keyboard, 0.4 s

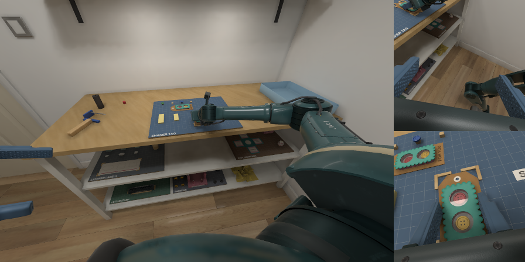R 16 392 605, -15 58 80, 98 0 18, 52. L -278 205 129, 78 45 43, 48 0 -88, 110. Camera 419, 0 63 77, 100 0 0

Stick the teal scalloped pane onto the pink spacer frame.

R> z11
